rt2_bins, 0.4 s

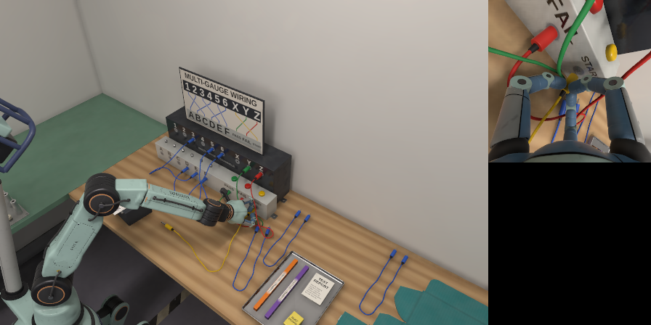R 638 -309 47, 79 -6 -62, 24 -88 40, 9, tips 0 -14 133, 6 4 127, -12 10 134. Base. Camera -168 -976 1186, 58 50 -65, 64 -77 -3

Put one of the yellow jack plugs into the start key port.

0 128 128 128 128 128 128 211 128 117 132 139 134 134 115 135 134 128 128 128
